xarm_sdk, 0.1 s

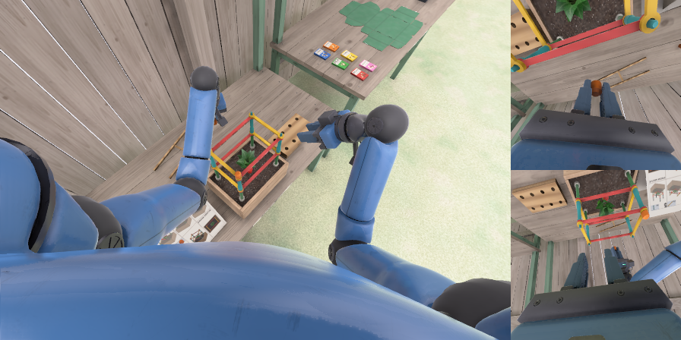R 489 -59 1217, 34 57 -75, -86 52 0, 32. L 588 268 1073, 16 10 -98, -52 85 0, 20. Base. Camera 92 12 1738, 43 9 -90, 19 -98 0
right.set_servo_cartesian([488.6, -58.5, 1217.1, 179.8, 41.8, -121.3])
right.set_gripper_position(292)
left.set_servo_cartesian([588.2, 268.1, 1072.8, 179.9, 11.0, -148.4])
left.set_gripper_position(180)
base.move(0.0, 0.0, 0.0)

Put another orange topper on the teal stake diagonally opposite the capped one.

right.set_servo_cartesian([488.5, -58.5, 1217.2, 179.8, 41.8, -121.3])
left.set_servo_cartesian([614.4, 228.6, 1094.2, 180.1, 10.9, -154.4])
left.set_gripper_position(0)
base.move(0.2, 0.1, 0.0)
